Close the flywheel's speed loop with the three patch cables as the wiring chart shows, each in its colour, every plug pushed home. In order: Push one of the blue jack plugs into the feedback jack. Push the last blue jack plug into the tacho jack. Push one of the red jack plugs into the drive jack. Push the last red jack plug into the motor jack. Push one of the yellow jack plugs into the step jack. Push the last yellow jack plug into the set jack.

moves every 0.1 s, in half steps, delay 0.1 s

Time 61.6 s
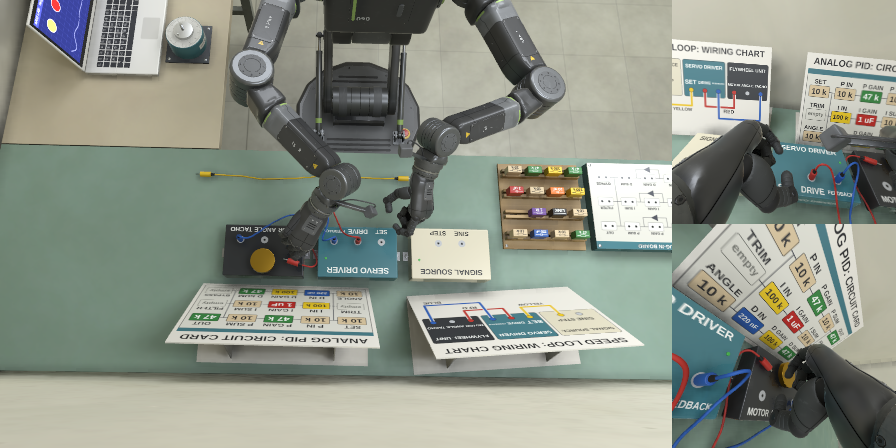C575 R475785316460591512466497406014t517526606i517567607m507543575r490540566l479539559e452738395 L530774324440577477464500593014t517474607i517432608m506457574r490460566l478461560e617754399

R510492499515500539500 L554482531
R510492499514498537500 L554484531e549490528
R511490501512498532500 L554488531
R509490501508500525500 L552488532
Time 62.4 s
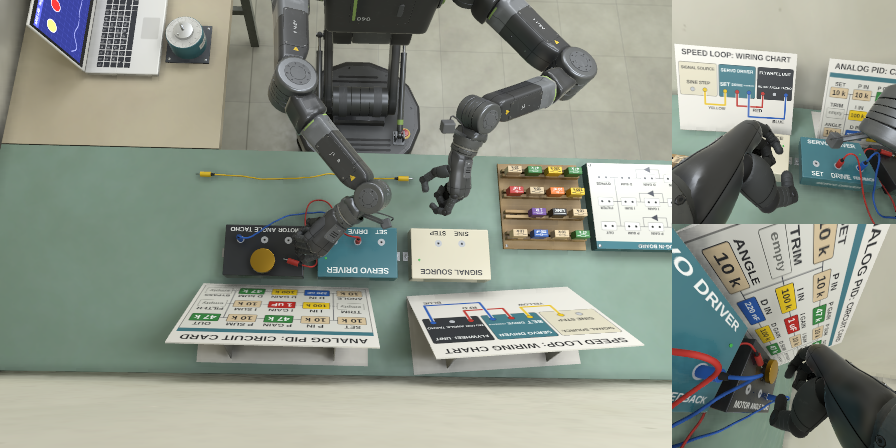C575 R478781315430568522468497405014t517526606i517567607m507543575r490540566l479539559e473740392 L552768336440576477464500593014t517474607i517432608m506457574r490460566l478461560e636753411

L529498520
L524498515
L514498512
L509498508
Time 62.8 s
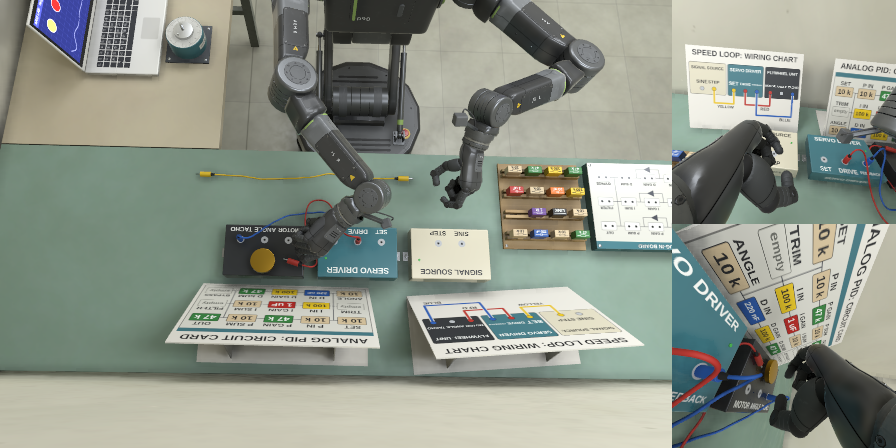C575 R478781315430568522468497405014t517526606i517567607m507543575r490540566l479539559e473740392 L558768340440576477464500593014t517474607i517432608m506457574r490460566l478461560e641753416

hold
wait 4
R494498502 L494498502
hold
hold
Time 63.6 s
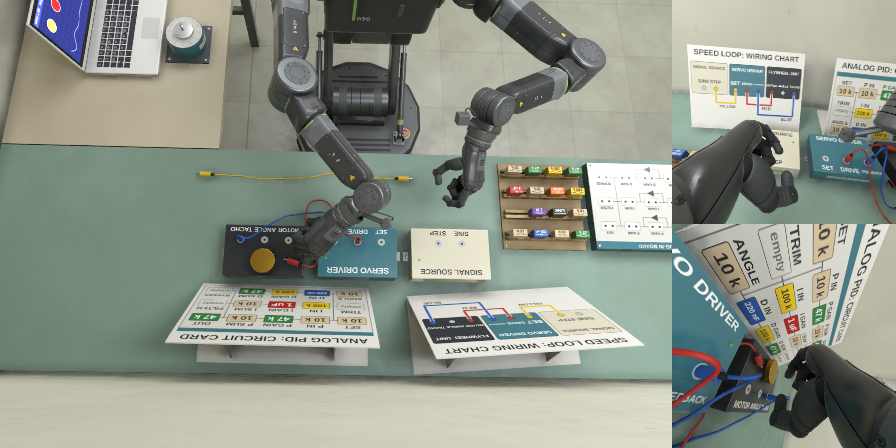C575 R477781315430568522468497405014t517526606i517567607m507543575r490540566l479539559e473740392 L559768340440577477464500593014t517474607i517432608m506457574r490460566l478461560e642753417

hold
hold
B504499500
B514498499
B526496498
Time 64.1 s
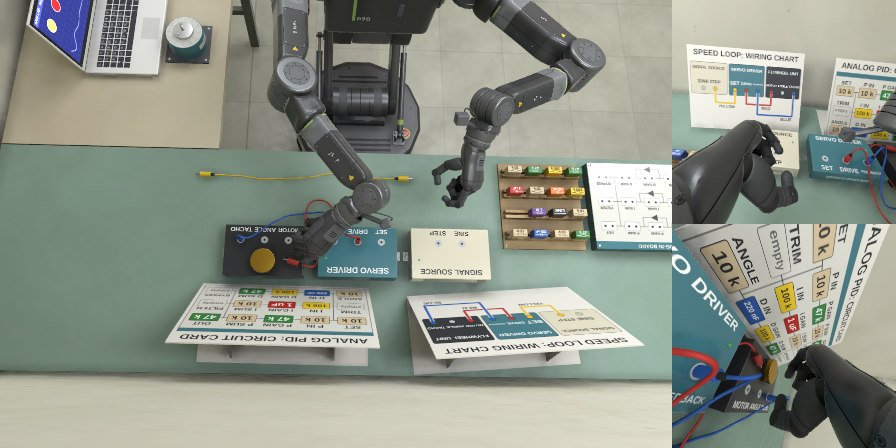C575 R477781315430568522468497405014t517526606i517567607m507543575r490540566l479539559e473740392 L558768340440577477464500593014t517474607i517432608m506457574r490460566l478461560e642753416

R496506495 L496502493 B532494498
B527495498
B515497499
R500488515498500501500
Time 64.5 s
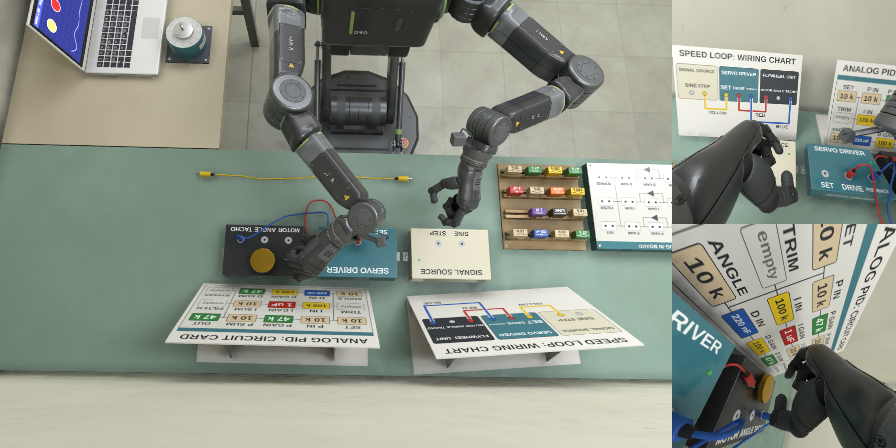C575 R474783303430568523467498406014t517526606i517567607m507543575r490540566l479539559e471740381 L555769327440577478465499594014t517474607i517432608m506457574r490460566l478461560e639753404

hold
hold
R497504497
hold
